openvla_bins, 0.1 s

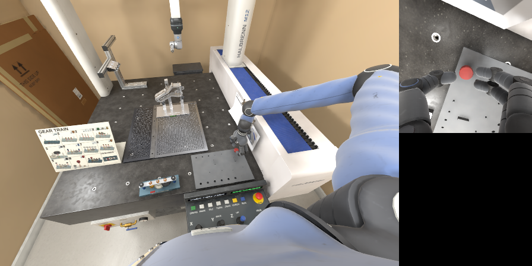R 265 117 1009, 0 66 75, 45 67 -59, 35, tips 0 -29 158, 15 29 160, -15 29 160. Base. Camera 875, 0 -66 -75

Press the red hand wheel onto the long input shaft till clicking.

128 132 132 128 128 128 59 128 128 128 128 128 128 128 128 128 128 128 128
